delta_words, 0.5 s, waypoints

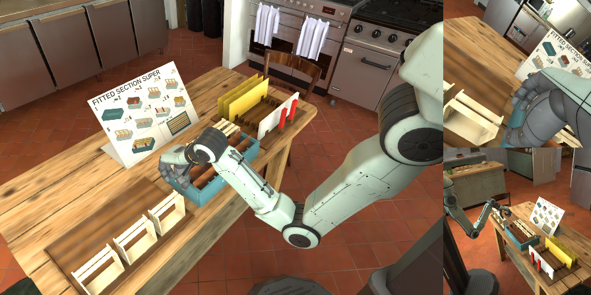R -126 710 585, -2 100 2, -76 -3 65, 44, tips 19 24 149, 31 87 150, 8 88 150, -13 49 80. Base. Camera 871, 2 69 72, 100 -2 0

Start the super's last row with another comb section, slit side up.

R left 31 down 12 near 56 tipaway 0 open 1t500501500i500500500m500500500r500500500 B500500500
